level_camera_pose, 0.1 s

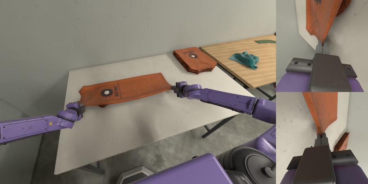R 254 578 527, -20 64 74, -16 -77 62, 5. L -355 577 372, -19 64 74, 16 77 -62, 5. Base. Head -17 50. Camera 648, 0 76 64, 100 0 0
R564644382480564574484423562005 L411644343481564574516577438005 B500500500 E500500

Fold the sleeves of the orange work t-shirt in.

R564646379480564574484423562007 L412646341481564574516577438007
